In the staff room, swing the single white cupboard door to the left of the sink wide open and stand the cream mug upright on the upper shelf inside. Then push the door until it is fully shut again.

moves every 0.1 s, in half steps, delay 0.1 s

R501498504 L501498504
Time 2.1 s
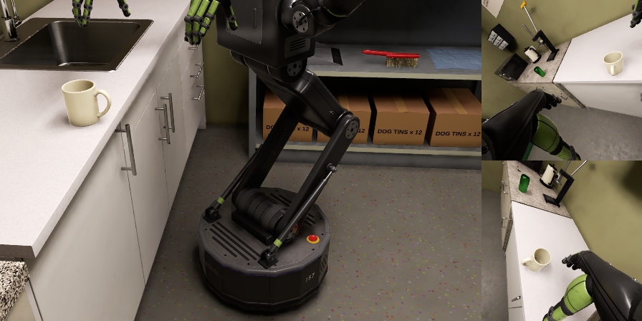C532 R415588561501600500423501436096t515488623i521606624m504606625r487607622l472604602e408560647 L483581512499600500576501564096t515512623i521394624m504394625r487393622l472396602e578544526

R501502504 L501502504
R501512502e500516500 L501512502e500514500
R499528503e500532500 L499528503e498530501
R499542504e500544500 L499540504e500542500
R501550504e498546501 L501548504e501546497
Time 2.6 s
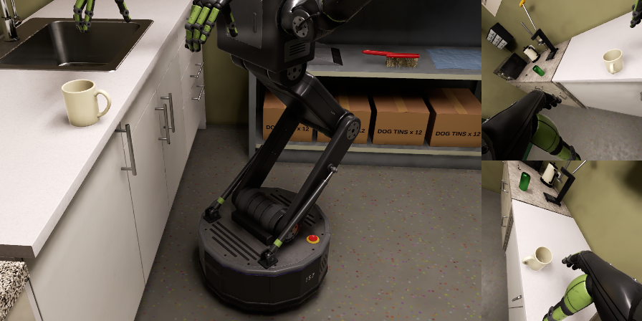C532 R415594561501600500423501436096t515488623i521606624m504606625r487607622l472604602e407566647 L483588512499600500576500564096t515512623i521394624m504394625r487393622l472396602e578550526

R501548502e498546501 L501548502e501544497
R501542502e500542500 L501542502e500542500
R499540503e500542500 L499540504e500542500
R501538504e500542500 L501538504e500542500
R501538504e500542500 L501538504e500540500
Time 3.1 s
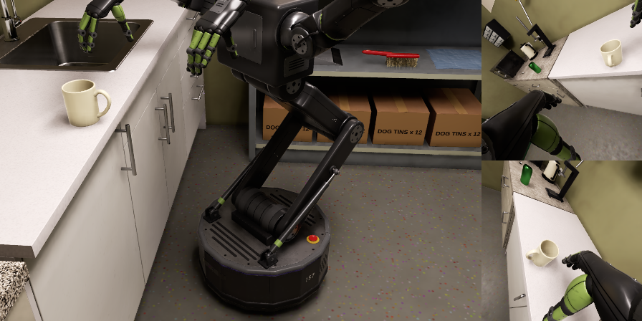C532 R415606561501600500423501436096t515488623i521606624m504606625r487607622l472604602e407578647 L483600512499600500577500564096t515512623i521394624m504394625r487393622l472396602e579562525

R501538504e500540500 L501536502e500540500
R499538503e500540500 L499536503e500540500
R499536503e500540500 L499536503e500540500
R501530502e502536499 L501530504e499538503
R501516504e504526499 L501516504e499528503
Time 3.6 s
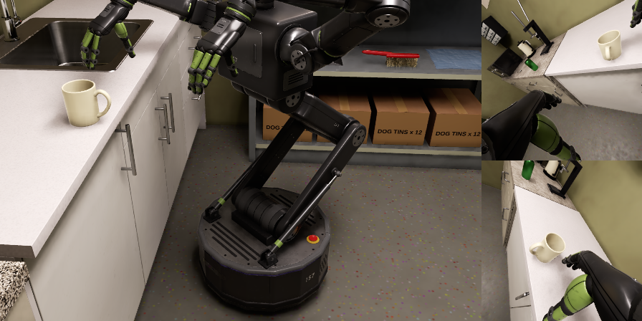C532 R415617561501600500423501436096t515488623i521606624m504606625r487607622l472604602e407589647 L483611512499600500576500564096t515512623i521394624m504394625r487393622l472396602e579572525

R501504504
hold
hold
hold
hold
R503502501501498502500t500510501i500490501m500489500r500489500l500492504
